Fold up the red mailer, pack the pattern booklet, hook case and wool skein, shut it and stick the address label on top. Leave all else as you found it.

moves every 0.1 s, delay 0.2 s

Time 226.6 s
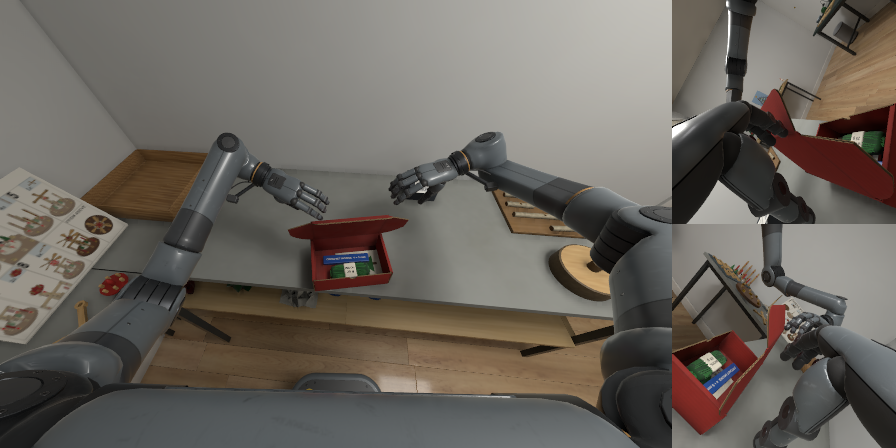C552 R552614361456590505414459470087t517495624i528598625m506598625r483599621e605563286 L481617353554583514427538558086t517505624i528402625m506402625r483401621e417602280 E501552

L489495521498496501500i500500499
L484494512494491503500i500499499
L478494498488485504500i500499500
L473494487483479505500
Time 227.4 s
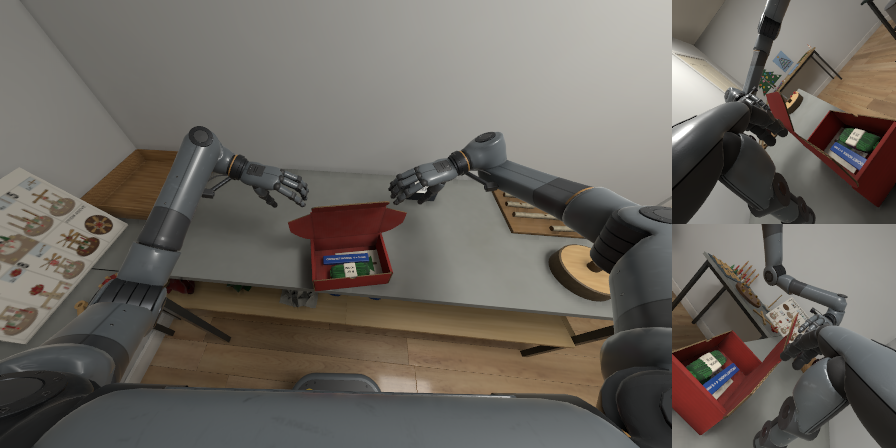C552 R552614361456590504414459470087t517495624i528598625m506598625r483599621e606563286 L466613355543590507411540521086t517505624i528402625m506402625r483401621e411599278 E501552

L500516447496485505500t500506499i500496500m500494500r500494500
R500499499 L503520449494479507500t500501500i500498500m500500501r500500499
L505522448493475508500t500505499i500496499m500495500r500495500
L506523448494473509500t500504499m500501500r500501500
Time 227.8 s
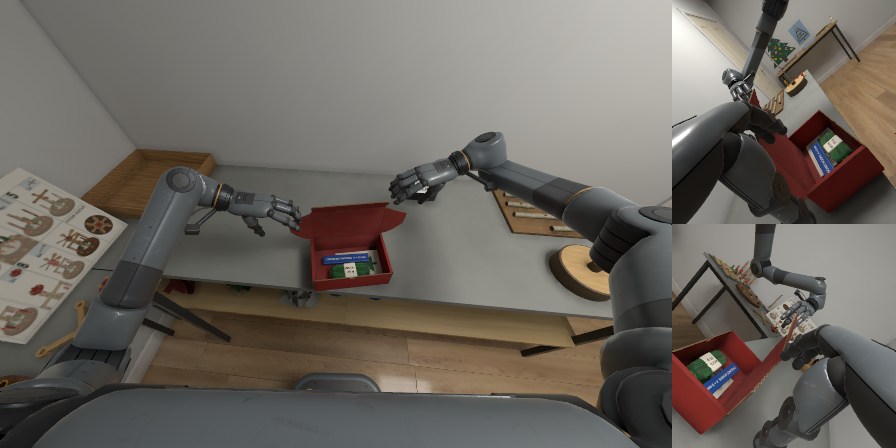C552 R552614361456590504414459470087t517495624i528598625m506598625r483599621e605563286 L463619334534594508406535495095t517509623i529397624m506397625r482397621e402607254 E501552

L507517462496478507500t500504499i500497499m500495499r500495499
L509508482498488503500t500509496i501491496m500490496r499491496
L509505494499493501500t500509495i501491495r499490496
L509505497500494501500i501493496m500494497
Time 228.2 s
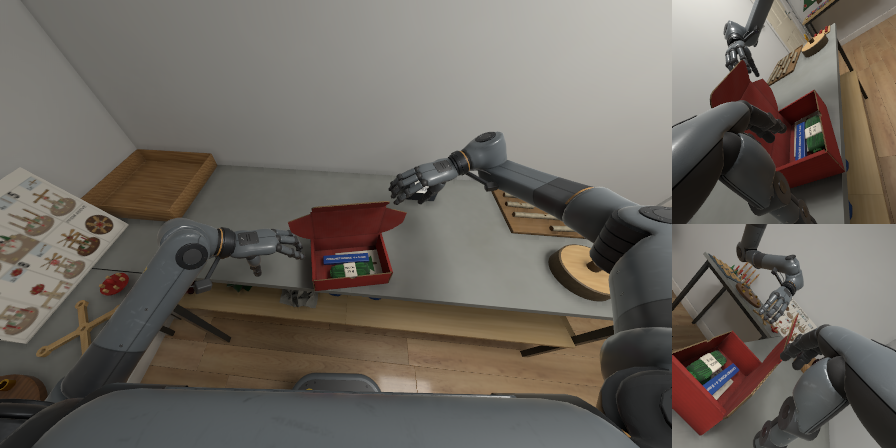C551 R552614361456590505414459470087t517495624i528598625m506598625r483599621e605564287 L465627316521597511411524460096t517514622i529394624m506394624r482394620e400609226 E501552

L509504497501494501500e516510489
L510504495501495501500e538522485
L510503494501494501500i500496497e560529483
L510504496501494501500t500499499i500496497e583528482
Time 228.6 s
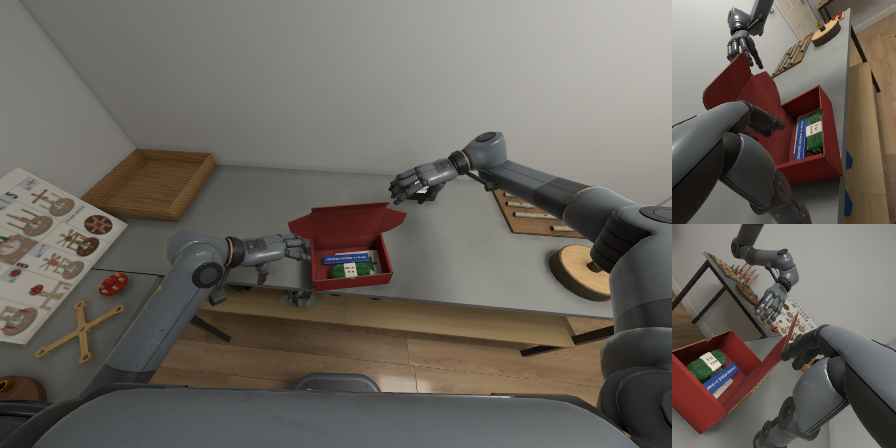C552 R552614361456590504414459470087t517495624i528598625m506598625r483599621e606563286 L469629314519597513415523452096t517521618i529390622m506386621r481386617e404611220 E501552

L511504496500494501500t500499500i500496497m500499499e599519484
L527508496501487502500i500496497e575502477
L541510497503481502500i500496497e532492471
L529505498504487502500t500501500i500496497e506493480
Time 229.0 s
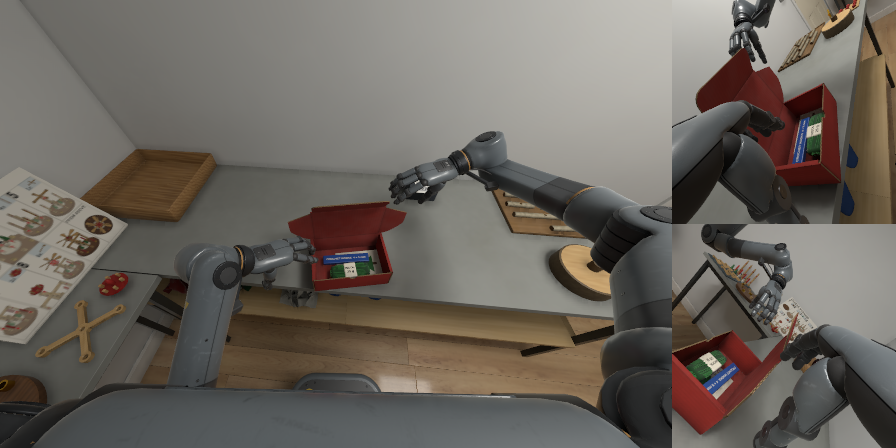C552 R552614361456590505414459470087t517495624i528598625m506598625r483599621e605563286 L474631312516597516421523443096t517520617i529390622m506385620r481386617e438622212 E501552

L510501498i500496497e499497493
Li500496497e498499499
L500501501i500496497
Li500496497
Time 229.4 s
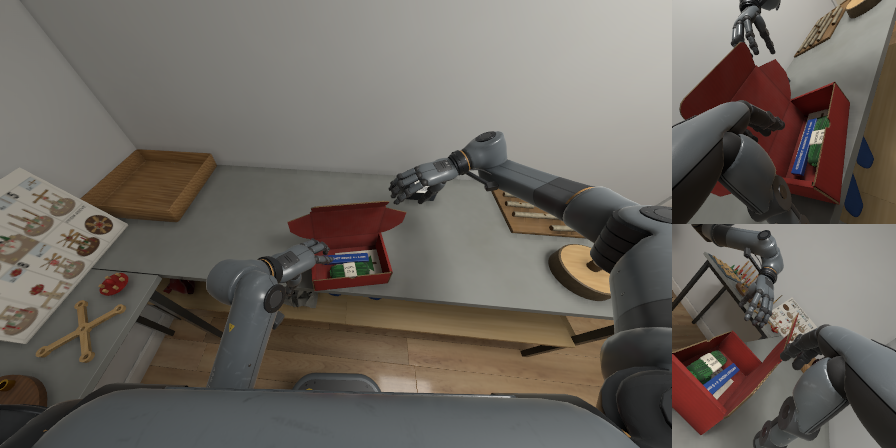C551 R552614361456590505414459470087t517495624i528598625m506598625r483599621e605563287 L484633312511597521430523432096t517521617i530390622m506385620r481386617e447619205 E501552

Li500496497
Li500496497
L500499499i500496497
Li500496497
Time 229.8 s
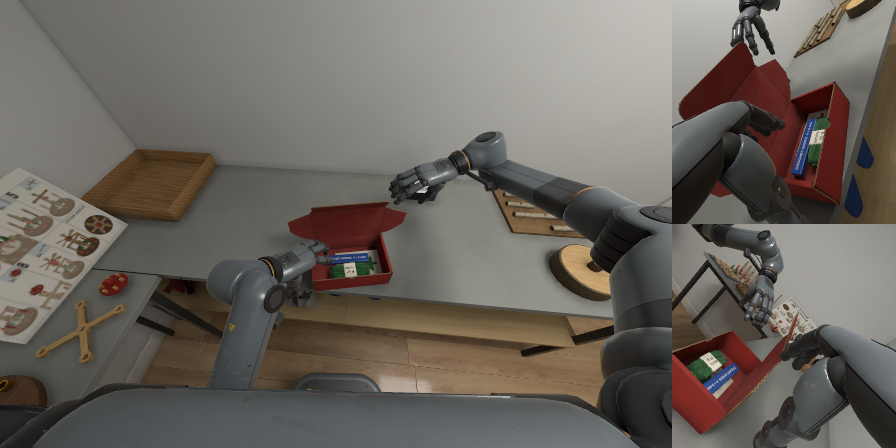C552 R552614361456590505414459470087t517495624i528598625m506598625r483599621e605563286 L484633312511597521430523432096t517521617i530390622m506385620r481386617e446619204 E501552

L500500500i500496497
Li500496497
Li500496497
Li500496497e492500501
Li500496497e474501504
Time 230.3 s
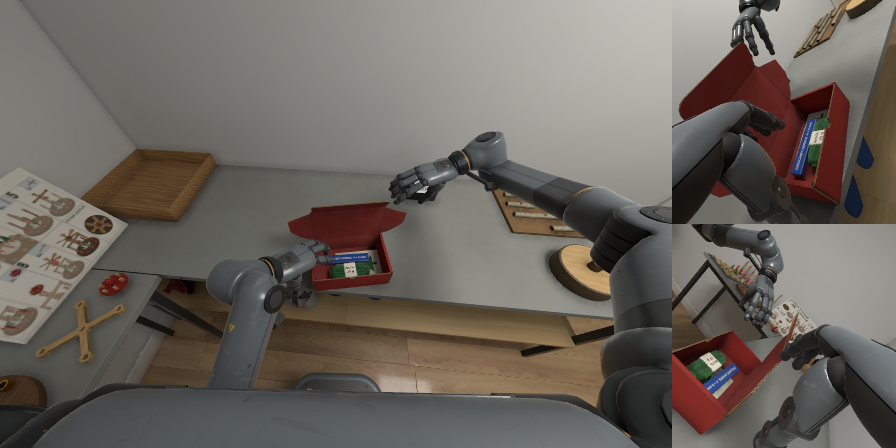C552 R552614361456590505414459470087t517495624i528598625m506598625r483599621e605563286 L484633312512597521430523432096t517521617i530390622m506385620r481386617e446619204 E501552

L499500500500499500500e459501508
Le454498511
Li500496497e455495514
Le456492515
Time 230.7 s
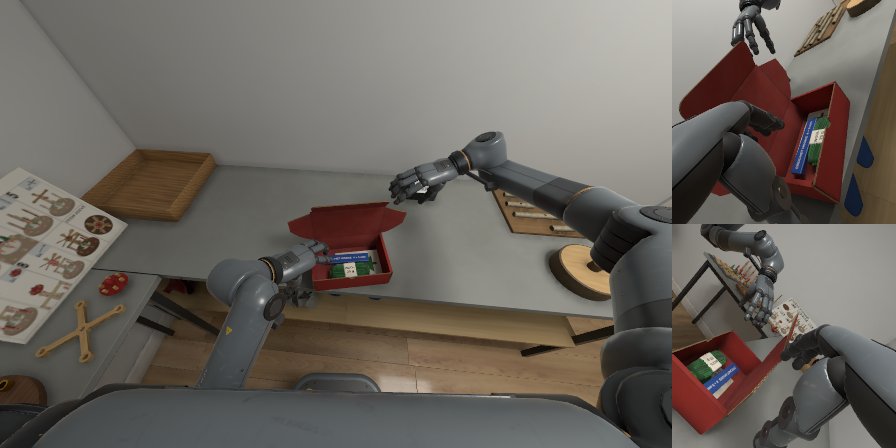C552 R552614361456590504414459470087t517495624i528598625m506598625r483599621e605563286 L484633312511597521431523432096t517521617i530389622m506385620r481386617e436619206 E501552

L500500500e457489517
Le459487518
Le462485519
Le464483520
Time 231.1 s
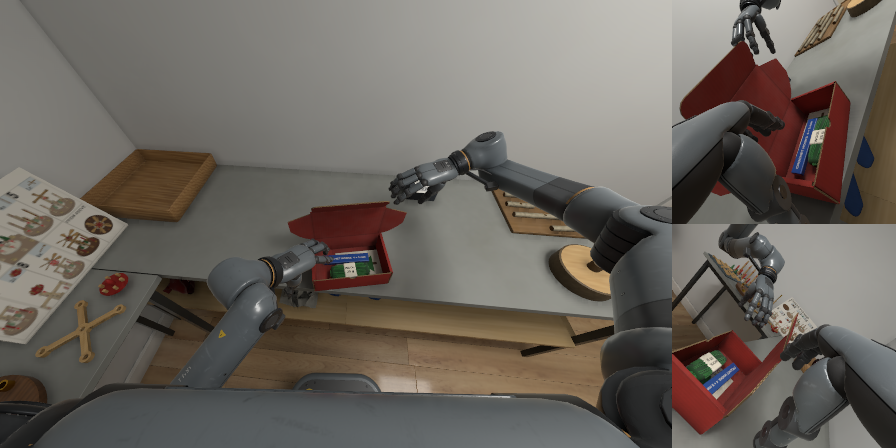C552 R552614361456590505414459470087t517495624i528598625m506598625r483599621e605563286 L484633312511597521431523432096t517521617i530389621m506385620r481386617e417616213 E501552

Le466481522
L499500501e469480522
Le471478523
Le474477523
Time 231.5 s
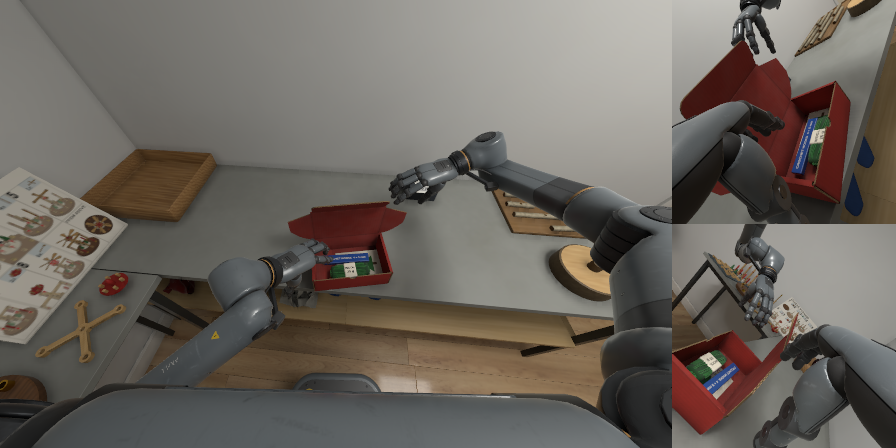C552 R552614361456590505414459470087t517495624i528598625m506598625r483599621e606563286 L484633312512597521431523432096t517521617i530389621m506385620r481386617e401609222 E501552

L508503500501496500500e490490520
L530509500503485501500e523522516
L550512499505477502500e555547512
L559511498507474502500e576551504
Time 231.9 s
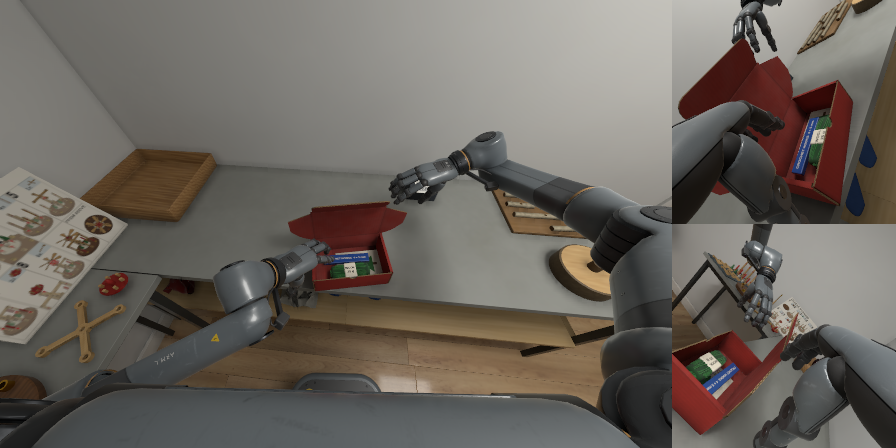C552 R553614361456590505414459470087t517495624i528598625m506598625r483599621e606563286 L487634312510597523434523428096t517521617i530389621m506385620r481386617e392601232 E501552

L559511498507474501500e582541500
L549508498506479501500e570525501
L534505498504485501500e551512502
L518503499502492501500
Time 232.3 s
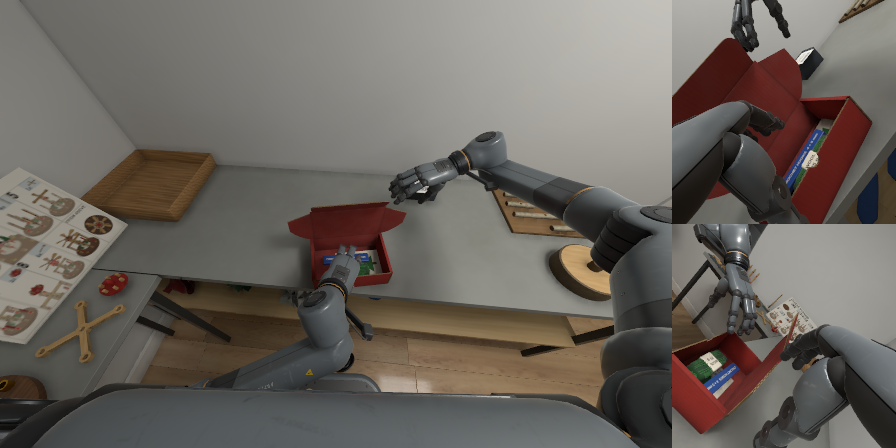C552 R552614361456590505414459470087t517495624i528598625m506598625r483599621e605563286 L511639312497595532465529411096t517521617i530389621m506385620r481386617e421621235 E501552

L505501500501497500500
hold
hold
hold
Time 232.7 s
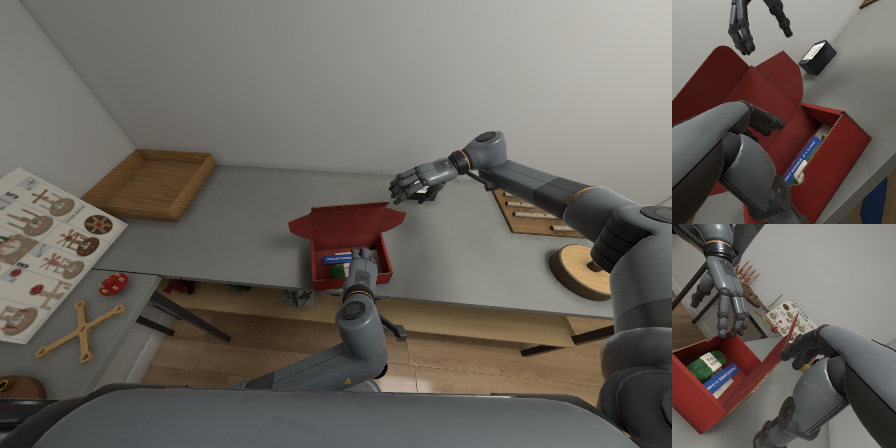C552 R552614361456590505414459470087t517495624i528598625m506598625r483599621e605563286 L518640311492594534475532408096t517521617i530389621m506385620r481386617e436624235 E501552

hold
hold
L499500501
hold
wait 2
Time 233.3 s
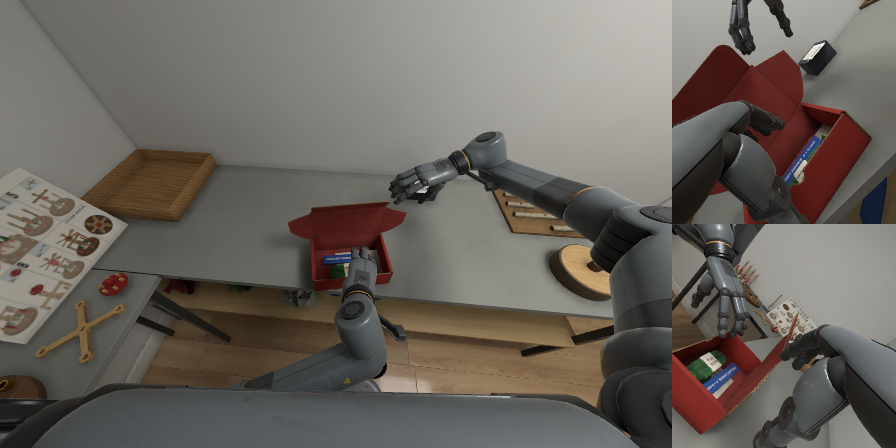C552 R552614361456590505414459470087t517495624i528598625m506598625r483599621e605563286 L517641312493594534475532408096t517521617i530389621m506385620r481386617e435624235 E501552

R499495507498500502500 L502500509501500500500t500496503i500501500m500504503r500503502
R497491515495501504500 L505500520502501500500t500495502i500505502m500501500r501505503
R495487524493502505500 L509501532503501500500t500497501i500501500m500502501r500502501
R493485528492502506500 L511501539505500500500t500494502i500500499m500501500r500503501
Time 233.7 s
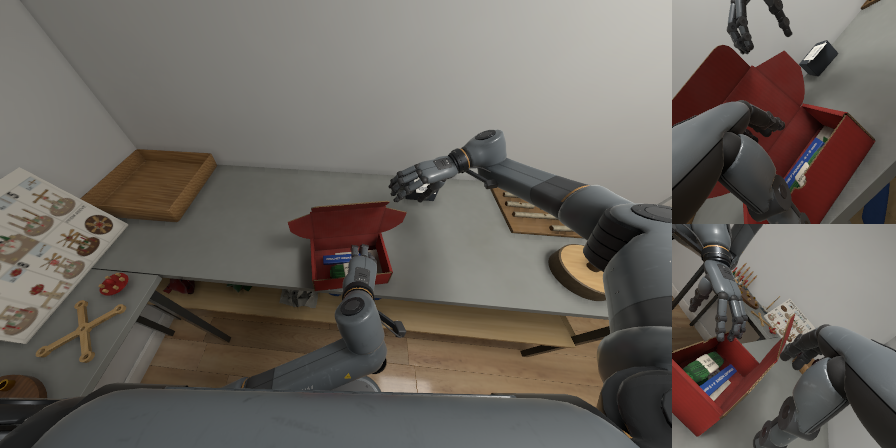C551 R552612363454589503415456471087t517495624i528598625m506598625r483599621e604564288 L518640315493593535475533409096t517520619i529392623m506387621r481387618e436624237 E501552

R486487521494502505500e463502524 L511502538507500500500t500498501i500496498m500504502
R479493511496501502500 L509504533510501500500t500501500i501494497m500501501r500499500
R476496503498501501500 L507507523517501501500e496496518
R475499499 L504510512521500501500t500503498i501490495m500498499r500497499e491497513
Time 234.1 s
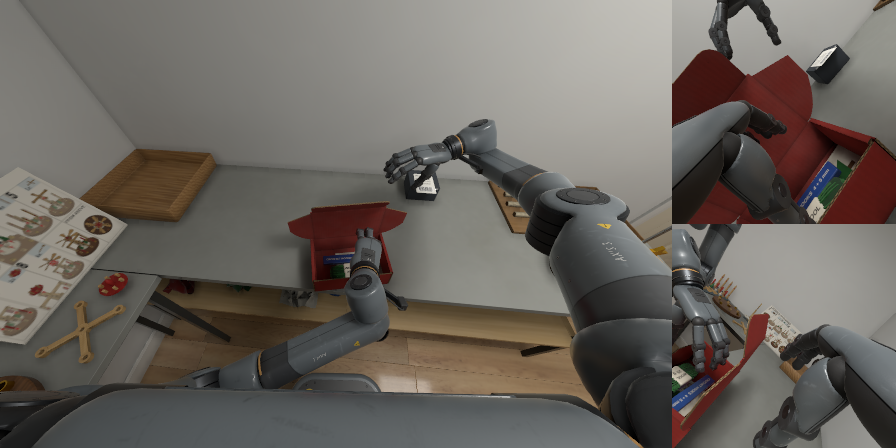C552 R547607372447585495418447478087t517495624i528598625m506598625r483599621e588566298 L523641330492590543474540412096t517515621i529396624m506389622r482391619e441624245 E501552

R482500499 L502509506514500499500t500505497i501491495m500496498r500496497e494498506
R490500500 L500505505t500501500i501493497m500499500r500499499
R496500500 L499503505499500499500t500506498i501490495m500495497r499495496
L499502504496499499500t500501499i500496497m500499499r500499499
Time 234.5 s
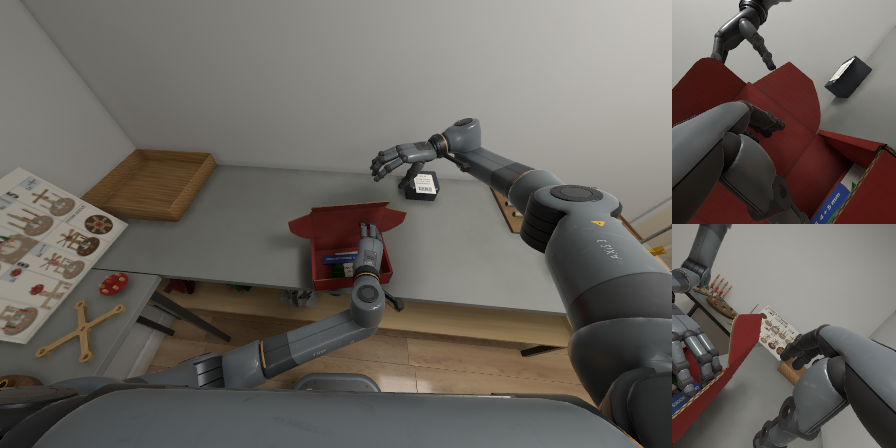C552 R538607372446584494418446480087t517495624i528598625m506598625r483599621e586566299 L525644337492578562474558423096t517519618i529390622m506386621r481387618e439622251 E501552

L499501504495499499500t500507497i501494495m500494496r499493495
R500500499 L499501505495499499500t500504498i501496496m500497498r500496498
R496500496501499500500 L499501505495499499500t500507496i501492493m500492494r499490493
R494500493501498501500 L500501504495499499500t500507494i501492493m500492494r499489492
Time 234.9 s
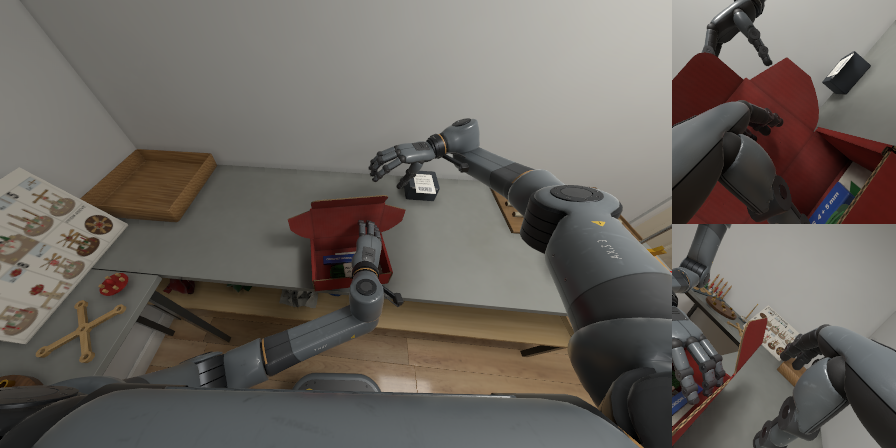C551 R537607372446584494418446479087t517495624i528598625m506598625r483599621e586566299 L524646339492581558476554420096t517524617i530384618m506382618r481383614e440622252 E501552

R495499489503494502500 L500500503m500494495r499492493
R496500486505489503500 L500500501499500500500r499494494
R499500485506485503500 L499500500499500500500t501503496
R501501484507483503500 Lt501503496r500497498
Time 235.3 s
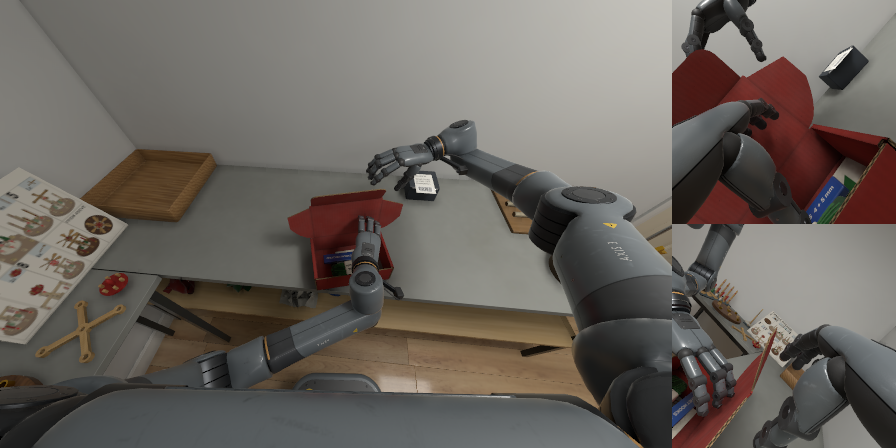C552 R535607369445583493421446472087t517495624i528598625m506598625r483599621e589565298 L524646340493584553477550417096t516530612i531375611m506374612r480373607e442622252 E501552

R502502482510483501500 Lt501504496
R503505480512483500500 Lr500498500
R503508482511483499500 Lt501505496r500499501
R503511487510485497500 Lt501506495
